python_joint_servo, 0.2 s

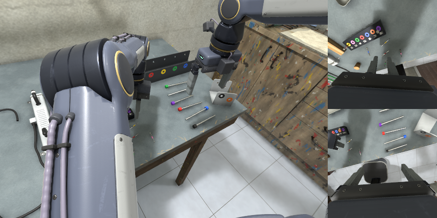R joints -12 26 -1 89 -21 70 19, 485 -181 230, 0 0 -100, 0 -100 0, 110. L joints -19 72 2 45 -21 89 4, 564 28 84, -29 13 -95, -40 -91 0, 26. Torso joints 475. Camera 165 147 554, 60 -36 -72, -39 -91 14
right.servo_j([-0.206, 0.454, -0.012, 1.561, -0.360, 1.217, 0.335])
right.gripper.move(0.110)
left.servo_j([-0.326, 1.260, 0.035, 0.786, -0.361, 1.557, 0.071])
left.gripper.move(0.026)
torso.move(0.475)

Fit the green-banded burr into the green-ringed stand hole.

right.servo_j([-0.192, 0.441, -0.017, 1.565, -0.360, 1.221, 0.315])
left.servo_j([-0.333, 1.242, 0.027, 0.929, -0.343, 1.604, 0.108])
